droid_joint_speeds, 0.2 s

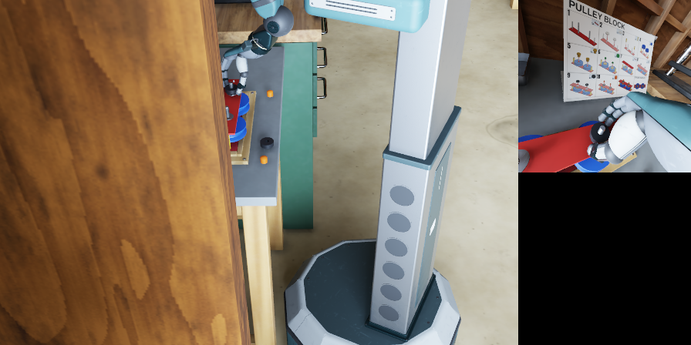R joints -6 78 127 -64 33, 410 71 950, 7 34 -94, 94 -34 -5, 42, tips 15 18 124, 24 75 125, 6 76 124. Torso joints 966. Base. Camera -409 1299 1847, 41 -66 -63, -87 -48 -6

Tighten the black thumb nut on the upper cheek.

[-0.01, -0.04, 0.00, 0.08, -0.15, 0.53, -0.002, 0.005, 0.000, 0.000, 0.000, 0.000, 0.000, 0.005, 0.002, 0.000, 0.000, 0.000, 0.00]
